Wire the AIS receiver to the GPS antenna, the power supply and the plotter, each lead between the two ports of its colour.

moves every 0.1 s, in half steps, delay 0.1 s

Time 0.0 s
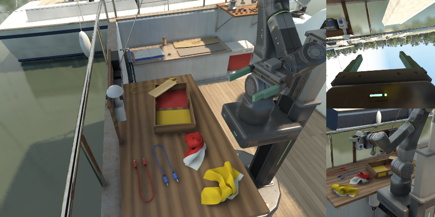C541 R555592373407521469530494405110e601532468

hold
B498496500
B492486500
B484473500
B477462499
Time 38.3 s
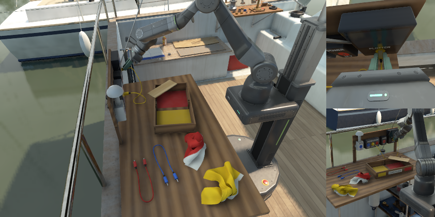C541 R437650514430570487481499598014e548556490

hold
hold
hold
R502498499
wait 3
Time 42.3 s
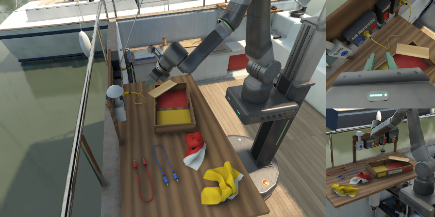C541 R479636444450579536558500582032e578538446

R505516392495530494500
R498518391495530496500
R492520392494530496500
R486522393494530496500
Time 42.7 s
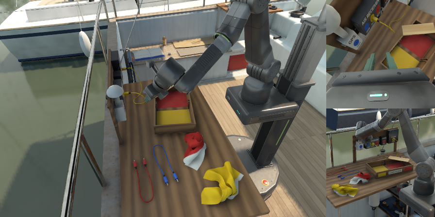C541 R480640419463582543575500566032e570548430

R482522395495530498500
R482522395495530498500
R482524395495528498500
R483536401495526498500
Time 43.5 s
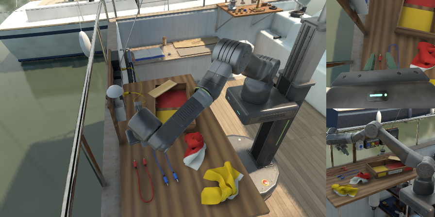C541 R472659377485586548595500530032e553588401

R497582495498502501500
R499570503
R498556505
R500540504
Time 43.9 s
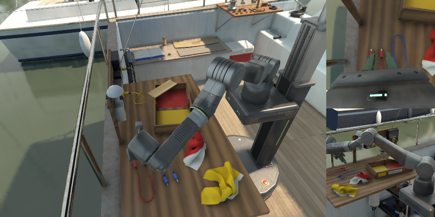C541 R471676375486587548596500528032e550596398

R502526504
R502514504
hold
hold
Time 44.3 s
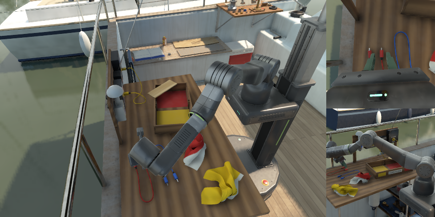C541 R471682375486587548596500528032e549598398

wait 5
R502498504
hold
R502498504
R502498504
hold
R502500504500502500500
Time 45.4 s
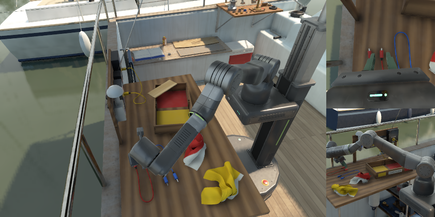C541 R471682376486587548596500528032e549598398

R503512505503506501500
R503526510504510500500
R503530510503508501500
R502528508501506502500
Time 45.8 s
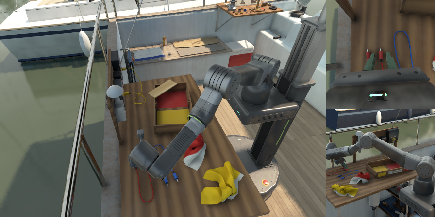C541 R471687377488586550597500523032e548602397

R501520506
R501516506
hold
hold
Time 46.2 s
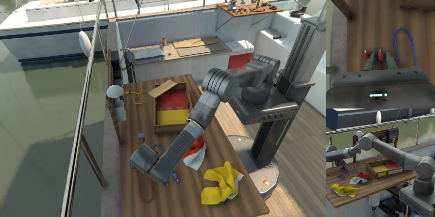C541 R471690378488585551598500522032e547604397

hold
hold
hold
R501498502500500500468
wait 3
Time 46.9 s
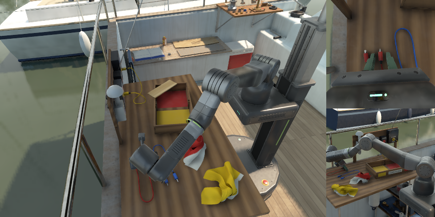C541 R471690378489585551598500522031e547604397

hold
hold
hold
hold
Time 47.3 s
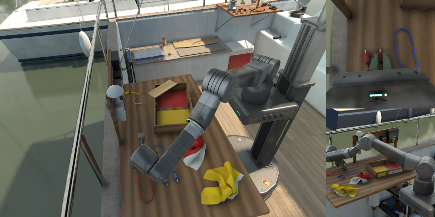C541 R471690378488585551598500522012e547604397

hold
hold
hold
hold
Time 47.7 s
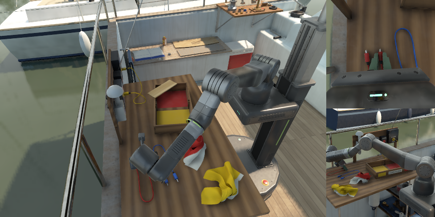C541 R471690378488585551598500522012e547604397

R503476501
R502452499
R502430504500496500500
R502418513500492500500
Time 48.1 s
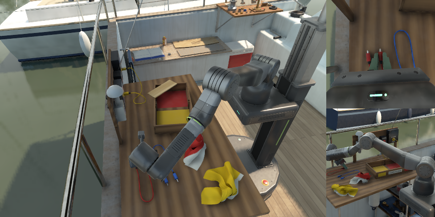C541 R471684377488585551597500522012e549599398

R499414534500484500500
R497418555500474500500
R494426573500468500500
R495434581500464500500
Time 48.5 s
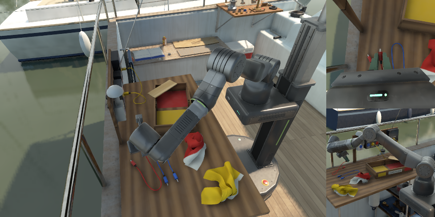C541 R471666386480585548593500537012e553578407

R494440584500462500500
R495440583500462500500
R495442583500460500500
R493446587500460500500
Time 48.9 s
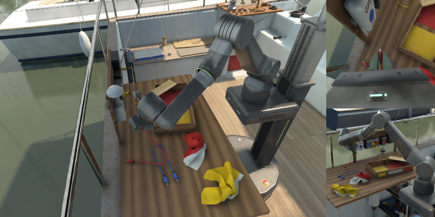C541 R469653404468585541578500562012e560559422

R495454590500460500500
R494460593500458500500
R495468595500456500500
R496476597500454500500
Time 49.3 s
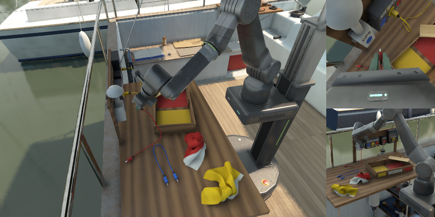C541 R467644424456586528554500584012e567546439

R496486597500454500500
R496494597500454500500
R496502597500454500500
R496506597502454499500
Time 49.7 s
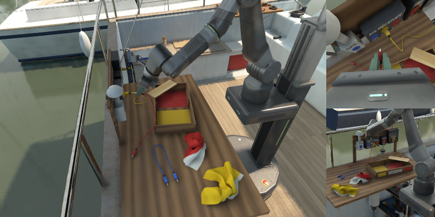C541 R466642445449586511522501598012e571540453

R495510595502454499500
R491512588502456499500
R475518565502466499500
R460526536500478500500
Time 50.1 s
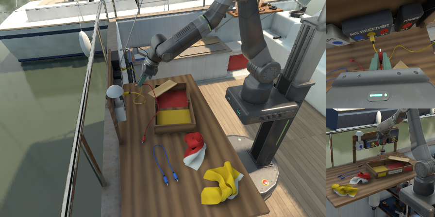C541 R464644464449586494490500599012e567541463

R457526513500488500500
R462520499
R472512494
R484508495
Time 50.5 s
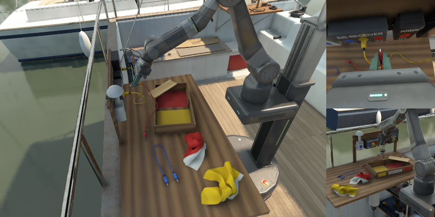C541 R454650467450586490482500598012e559546464

R495502498
hold
R502498499
hold
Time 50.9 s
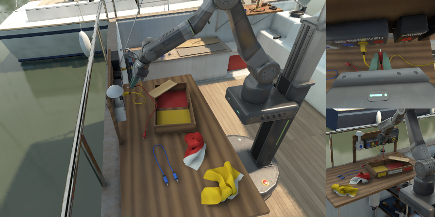C541 R453651466449586491482500598012e558547464

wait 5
R502498499
hold
hold
hold
R499498498
R496498497
R494500496501498502500
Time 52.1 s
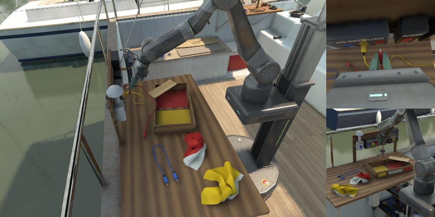C541 R452651466450586491482500598012e557547464

R491500496
R491498496
R492496497
R492496497
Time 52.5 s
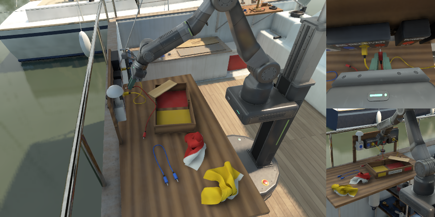C541 R450651465449586490481500598012e556548463

R490498498
R490500498
R490500498
R492498497
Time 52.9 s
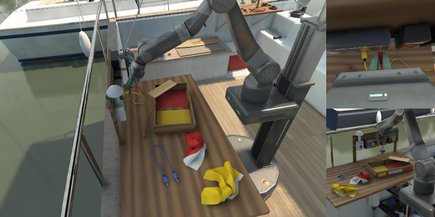C541 R447651465449586490481500598012e554549463

R489498497
R487498496
R484498495
R481498494
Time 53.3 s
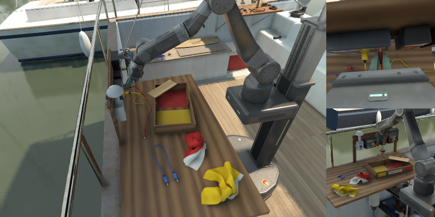C541 R446651465450586491481500598012e553550463

R477498494
R475498495
R477498494
hold
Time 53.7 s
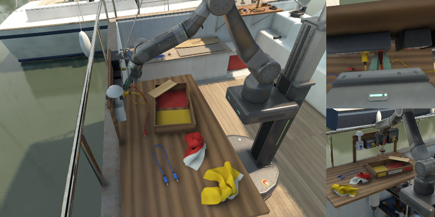C541 R445651464451587491481500598012e552551463

hold
R487498496498500505520
R491498496
R492498497
hold
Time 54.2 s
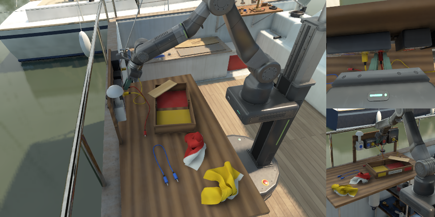C541 R445650464450586490481500598031e552551462

hold
hold
hold
R501480502
R508458503501498502500
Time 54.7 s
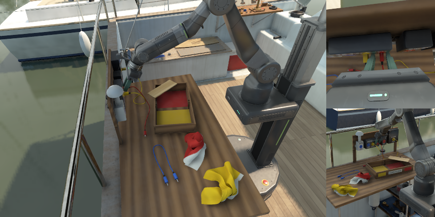C541 R445649464450586490481500598032e553550463

R520438492501488502500
R536434477501478502500
R538462456502462499500
R536498439503450496500
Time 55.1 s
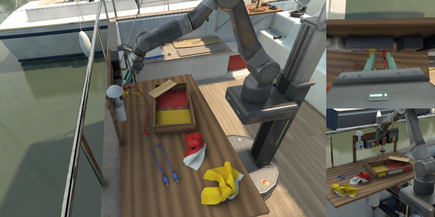C541 R450638459452586483465499594032e561544463

R532522432503444496500
R535530433501442497500
R536542434501442497500
R536556434503442496500
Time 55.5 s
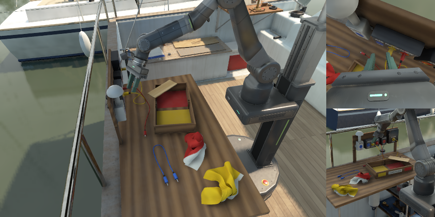C541 R457645444465587466429499571032e559546461

R534572435504442498500
R535580437504444498500
R533584442502448499500
R532582448502452499500
